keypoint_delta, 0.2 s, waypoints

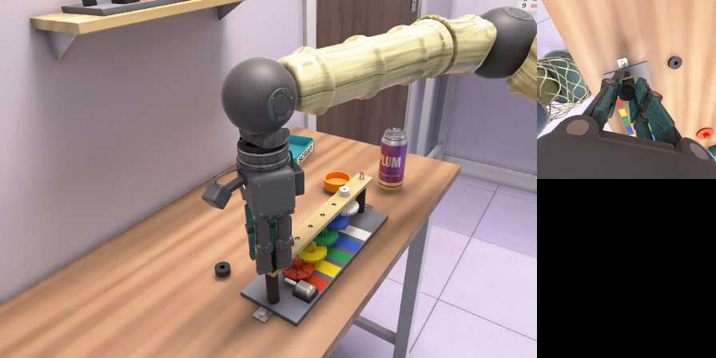R -20 382 453, 0 100 0, -32 0 95, 22. Camera 488, -3 50 87, 100 6 0

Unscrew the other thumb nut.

R501500500494501519506501480
